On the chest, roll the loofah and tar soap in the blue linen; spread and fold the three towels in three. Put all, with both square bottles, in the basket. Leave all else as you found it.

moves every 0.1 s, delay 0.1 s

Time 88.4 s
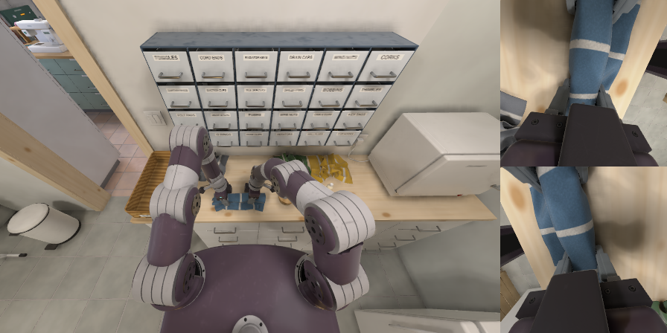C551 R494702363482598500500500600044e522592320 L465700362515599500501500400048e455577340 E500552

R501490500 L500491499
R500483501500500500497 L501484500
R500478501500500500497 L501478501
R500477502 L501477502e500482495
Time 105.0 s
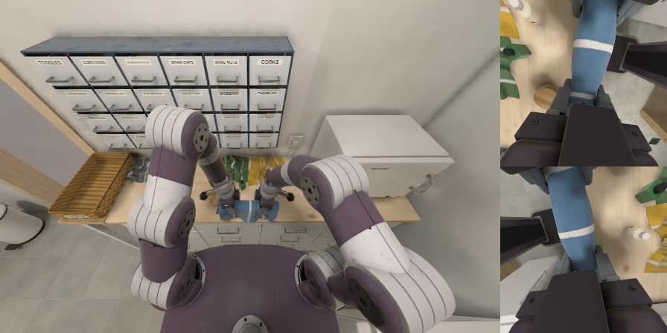C551 R509672338482598500502500600043e534561296 L481671338515599499499499400045e466549316 E500552

R534492498500503499500e510475518 L535491502e517502489
R534494499500503499500e513485510 L535492503500503500500e518502490
R534494499500503499500e515492503 L535494502500504499500e518503494
R537495499500504499500 L538494503500504499500
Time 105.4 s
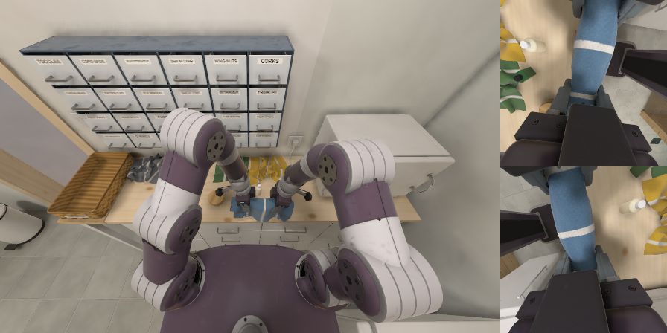C551 R525669338482598501506500600043e540552300 L497667339514599498494499400045e474550312 E500552

R538496500500504499500 L540495504500504499500
R540496502500505499500 L541496505500505499500
R541496503500506499500 L542496507500505499500
R539496503500506499500 L541496508500506499500
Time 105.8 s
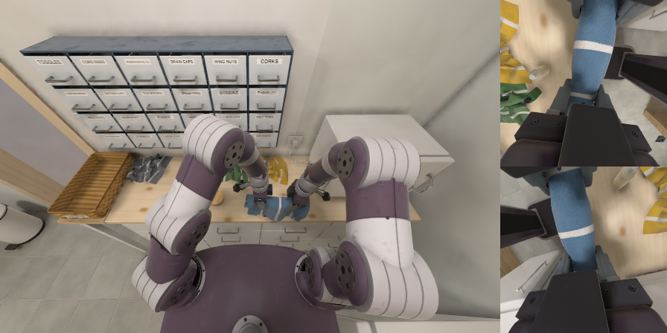C551 R542667339482598502513500599043e548552300 L514666342514599497488499401045e482553312 E500552

R536496504500506499500 L538496510501506499497
R530497505500506499500 L533497511500505498500
R524498506500505499497 L527498512500505498500
R517499510500504499500 L519498516500504499500
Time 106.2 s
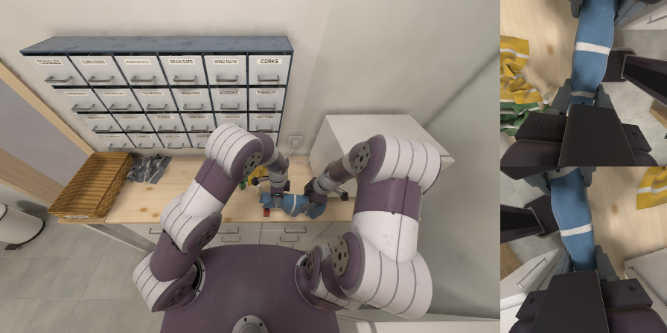C551 R556666341482598504520500598043e553552300 L528665346514599496480499402045e488558313 E500552

R510500515500504499500 L512500520500503499500
R506502525500503499500 L507502529500503498497
R505504534500503499500 L505504537500503499500
R504505536 L504506538
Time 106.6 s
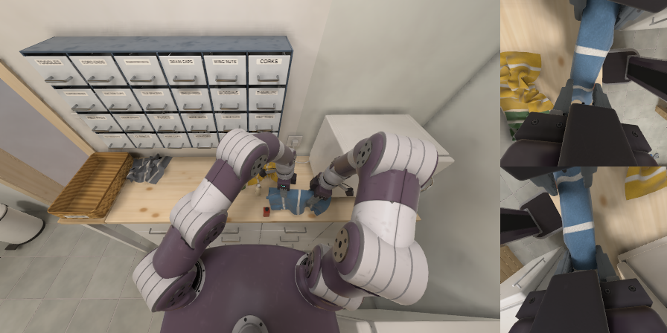C551 R561667348483598504526500597043e556555306 L534665356514599495475499403039e491565318 E500552

R502503522 L501505522501501499500
R500500506501501500500
hold
hold
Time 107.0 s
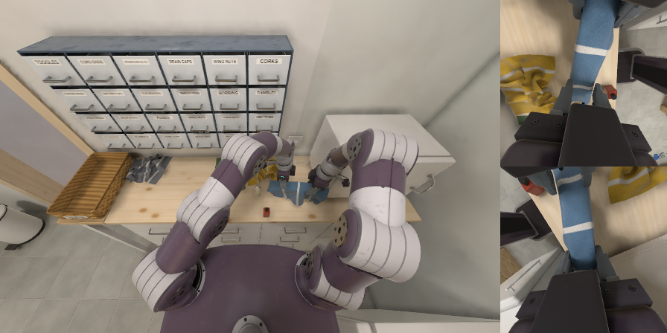C551 R563669357483599504528501596043e557559311 L535667365515599495473499404039e491572322 E500552

L499499499
L499500501
L499500500
hold
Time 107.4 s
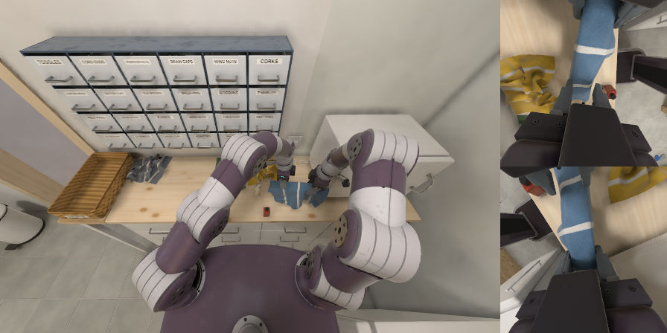C551 R563669358483599505528500596043e558559312 L536667366515599495473500404039e491572323 E500552

hold
hold
hold
hold
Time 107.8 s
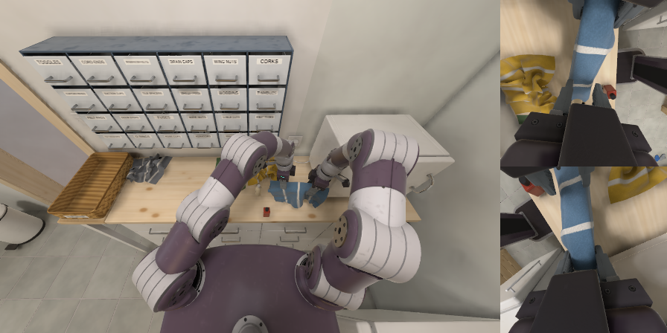C551 R563669358483599505528500596043e558559312 L536667365515599496473500404039e491572323 E500552

hold
hold
hold
hold
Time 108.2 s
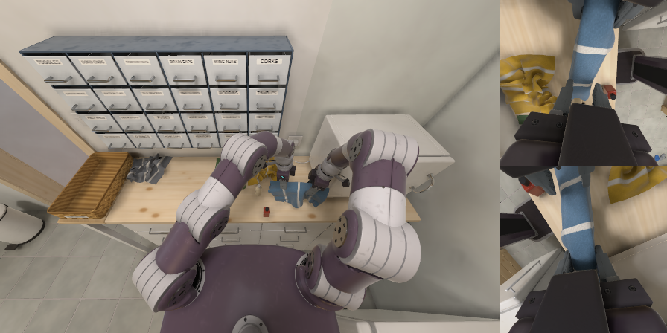C551 R563669358483599505528500596043e557559311 L536667365515599495473500404039e491572323 E500552

hold
hold
hold
hold
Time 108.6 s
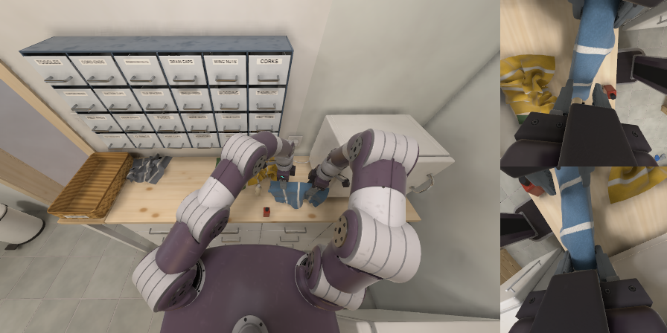C551 R563669358483599505528500596043e558559312 L536667365515599496473500404039e491572323 E500552

hold
hold
hold
hold
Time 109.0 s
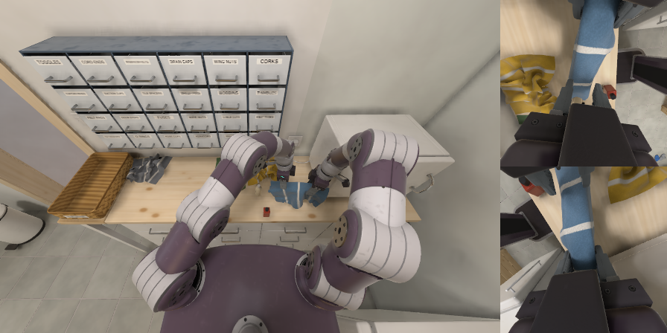C551 R563669358483599505528500596043e558559312 L536667365515599496473500404039e491572323 E500552

hold
hold
hold
hold
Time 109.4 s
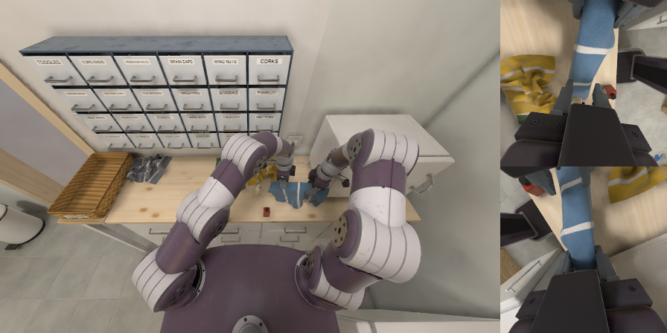C551 R563669358483599505528500596043e558559312 L536667365515599496473500404039e491572323 E500552

hold
hold
hold
hold
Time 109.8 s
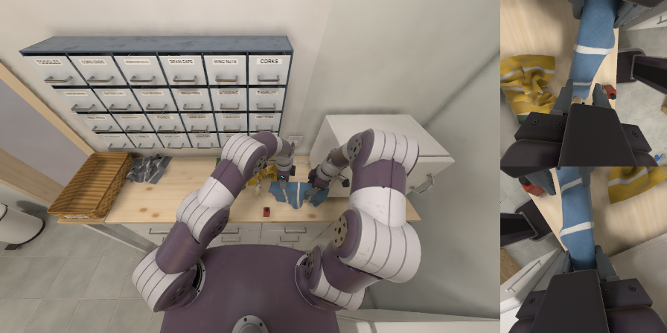C551 R563669358483599505528500596043e558559312 L536667365515599496473500404039e491572323 E500552

hold
hold
hold
hold
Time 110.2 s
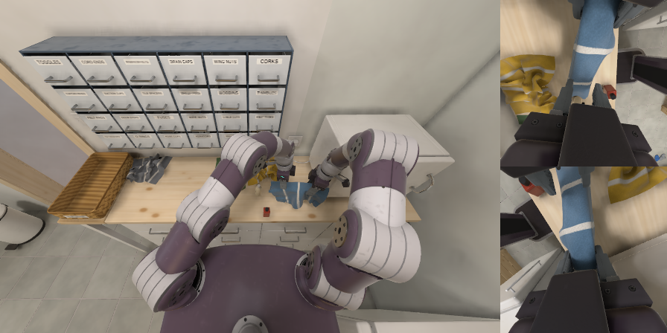C551 R563669358483599505528500596043e558559312 L536667365515599496473500404039e491572323 E500552

hold
hold
hold
R499500501 L499501502
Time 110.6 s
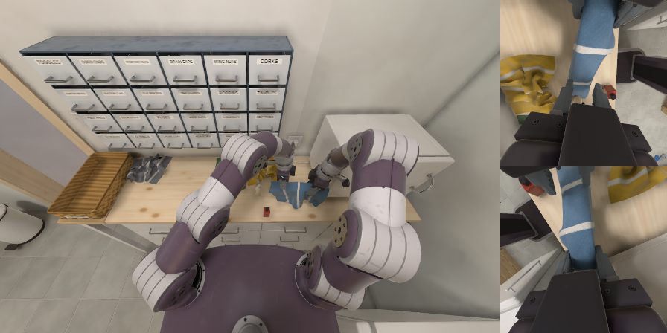C551 R563669358483599505528500596043e558559312 L536667365515599496473500404039e491572323 E500552

R499503505 L499503505
R500508510500501500500 L500507510500501500500
R500511512 L500511513
R500513511500501500500 L500514512500501500500
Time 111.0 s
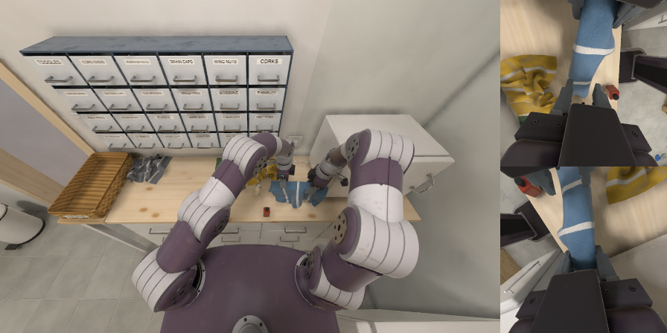C551 R563671361483599505529500596043e558561314 L536669368515599495472499404039e492576325 E500552

R500514509 L500515509
R499516507 L499517507
R499517505 L499519505501500499507
R499518503 L499519503
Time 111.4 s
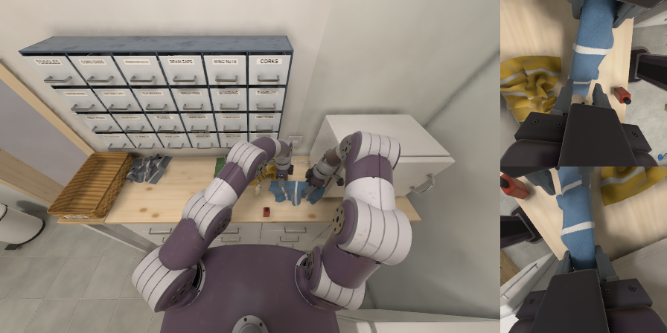C551 R563679365483599504530501596043e559569321 L536677373514599495471499404039e493586329 E500552

R499518500 L499518501501500500514
R499517496 L499517496
R499515492 L499516491500500500514
R499515487 L498515487
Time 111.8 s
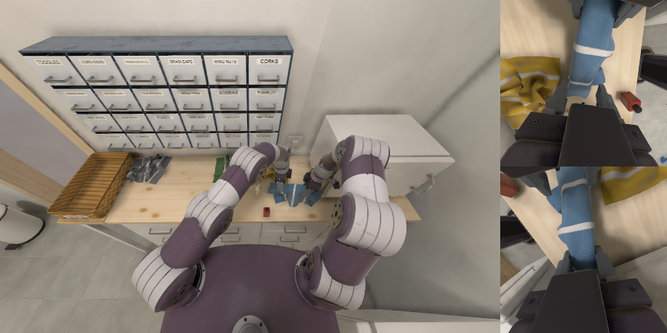C551 R563687365483599504530501596043e561574323 L536686373514599495471500404061e494590330 E500552

R499514485 L498515485500500499505
R499514485 L499514484
R499514485 L499514485
R499513485 L499514485
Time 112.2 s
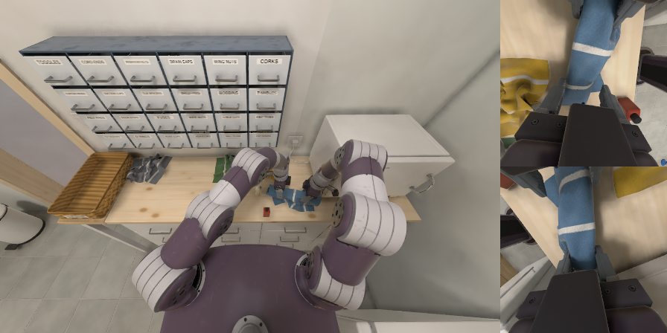C551 R563695359483598505530501596043e562578323 L536693367515599495471499404066e495591329 E500552

R499512485 L499513484501500500506
R499513484 L499513484
R499512485 L499512485500500500500
R499508489 L498509488
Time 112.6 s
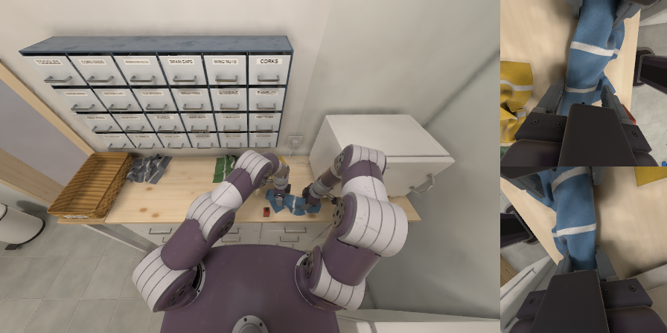C551 R563701353483598505530501595043e563581322 L536699361515599496471500404072e497592327 E500552

R499505492 L499505493
L499502497
L499500498
R499500499
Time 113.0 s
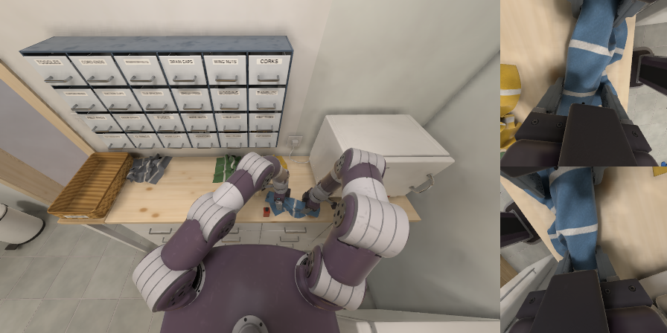C551 R563703350483598505530500595043e563582321 L536702359515599495471500404072e498593327 E500552

hold
hold
hold
L498499499
hold
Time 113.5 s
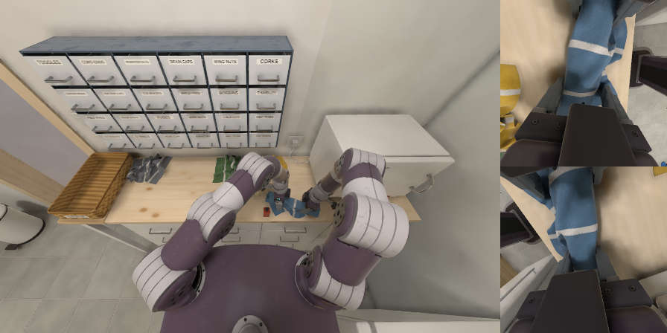C551 R563703350483598504530501595043e563582321 L536702358515599495471500404072e498593327 E500552

hold
hold
R499500499 L499501500
R499501499 L499503501
R499502499 L500503501
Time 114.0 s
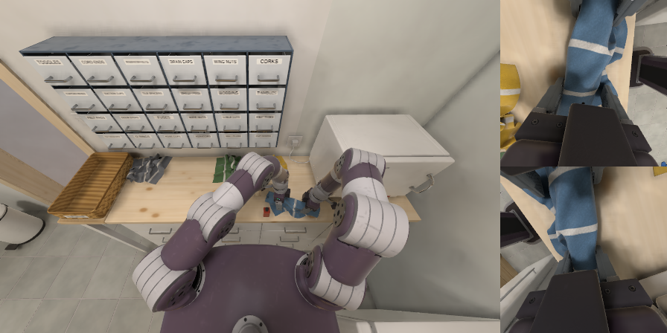C551 R563703350483598505530501595043e563582322 L536702359515599495471500404072e498593327 E500552

R499502499 L500503501
hold
L499500500
hold
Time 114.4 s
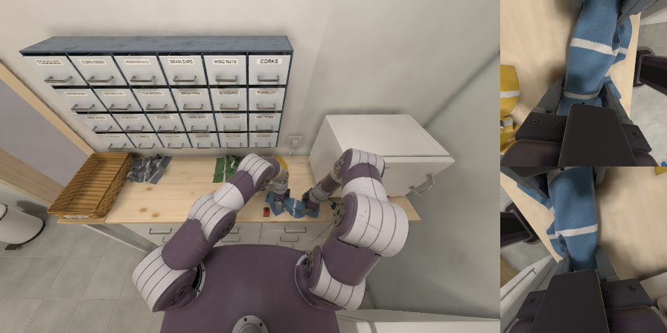C551 R563704350483599504530501596043e563583322 L536704359515599495471500404072e498595327 E500552

hold
hold
L499499499500500500497
hold
L499499499500500500497
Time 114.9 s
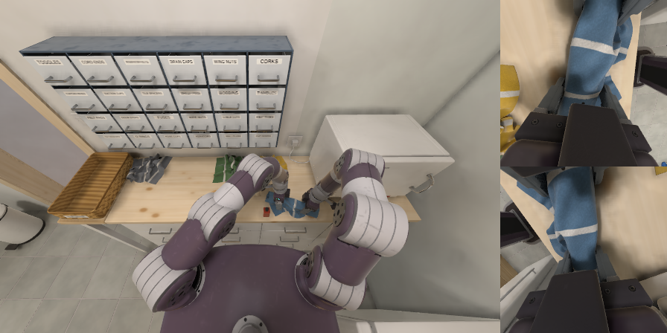C551 R563704350483599504530501596043e563583322 L536704359515599495471500404069e498595328 E500552

hold
L500499500500500500497
hold
L499499499500500500497
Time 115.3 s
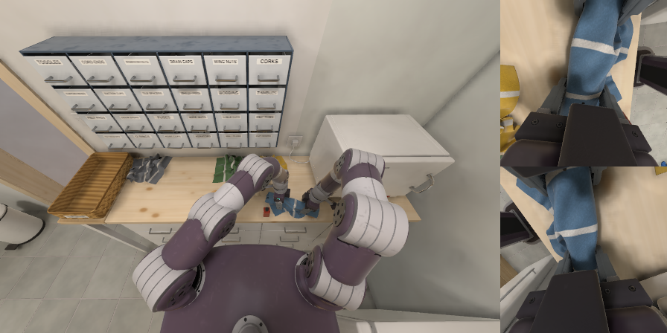C551 R563704350483599504530501596043e563583322 L536704360515599495471499404063e498595328 E500552

hold
hold
hold
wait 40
L499499499501500500497
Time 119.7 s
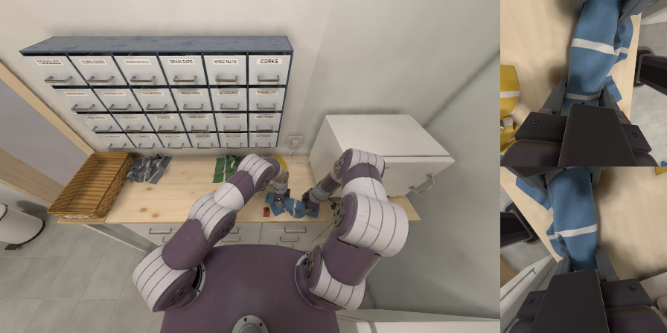C551 R563704350483599504530501596043e563583322 L536704359515599495471499404060e498595328 E500552

hold
L499499499500500500497
hold
L499499499500500500497
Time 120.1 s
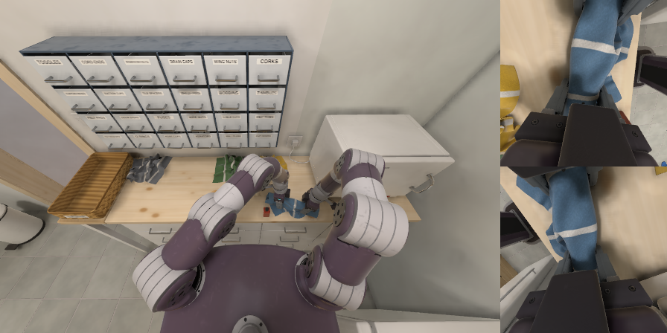C551 R563704350483599504530501596043e563583322 L536704359515599495471500404054e498595327 E500552

hold
L499499499500500500497
hold
L499499500500500499497
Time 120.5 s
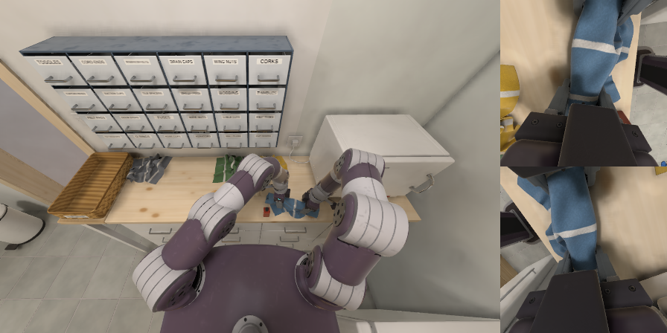C551 R563704350483599504530501596043e563583322 L536704359514599495471500404049e498595327 E500552

hold
L499499499500500500497
hold
hold
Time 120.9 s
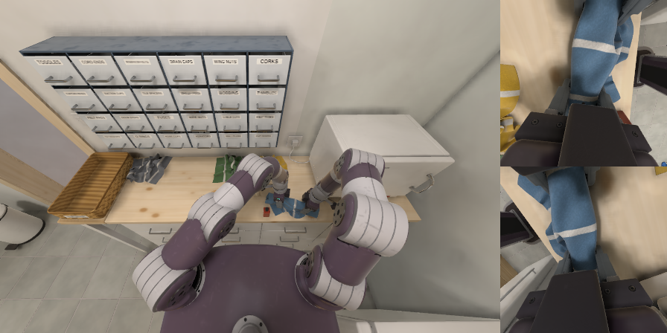C551 R563704350483599504530501596043e563583322 L536704360515599495471500404048e498595328 E500552

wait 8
R498496500501500500500 L500495500501500500500
R498491501502500499500 L500489501
R499482503504500498500 L499481503503500499500
R499475505505500498500 L498475505505500498500
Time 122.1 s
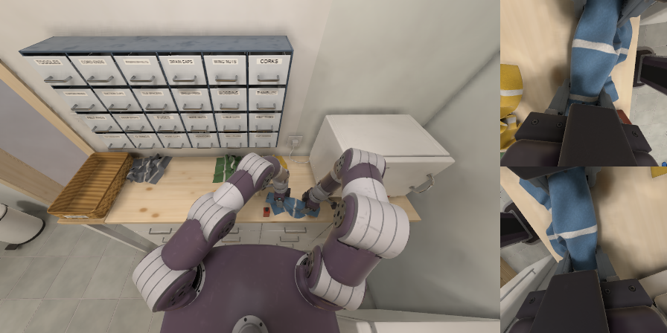C551 R563701351484599506530499595043e562579319 L536701360515599496471501404048e497591326 E500552

R499472508506500498500 L499473508507500497500
R500473511508500498500 L499473510508500497500
R500472514510500497500 L499472514510500497500
R500471517512500496500 L500471518512500496500
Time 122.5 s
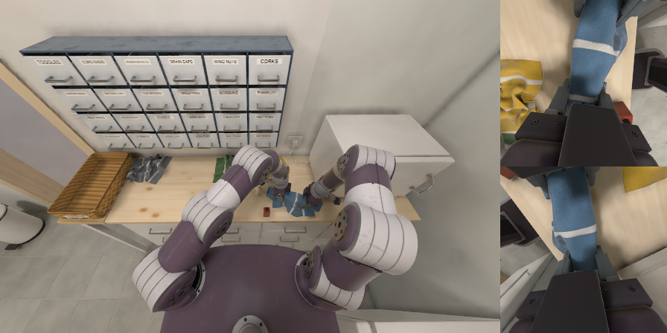C551 R563690355488598518530487595043e559571313 L536689364519598508471513405048e495580324 E500552

R500474518514500495500 L500474519514500496500
R499479519515500495500 L499478519515500495500
R500486519515500495500 L499486518515500495500
R500492517513500495500 L499493517514500496500
